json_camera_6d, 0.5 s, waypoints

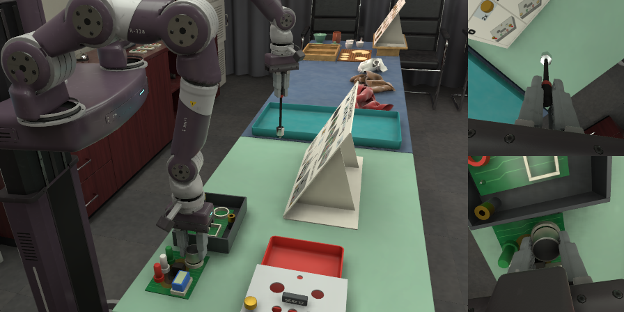R -92 215 950, 3 89 45, 96 10 -27, 34. L 148 -201 1318, 3 89 45, -95 16 -26, 13. Base. Camera 1451, -3 -89 -45
{"right": {"position": [-0.092, 0.215, 0.950], "rotation": [0.281, -0.437, 0.854, 0.959, 0.099, -0.265], "gripper": 0.034}, "left": {"position": [0.148, -0.201, 1.318], "rotation": [0.308, 0.415, -0.856, -0.951, 0.164, -0.262], "gripper": 0.013}, "base": [0.000, 0.000, 0.000]}

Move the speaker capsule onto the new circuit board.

{"right": {"position": [-0.081, 0.147, 0.959], "rotation": [0.281, -0.436, 0.855, 0.959, 0.101, -0.264], "gripper": 0.000}, "left": {"position": [0.148, -0.201, 1.318], "rotation": [0.306, 0.415, -0.857, -0.951, 0.164, -0.261], "gripper": 0.000}, "base": [0.000, 0.000, 0.000]}
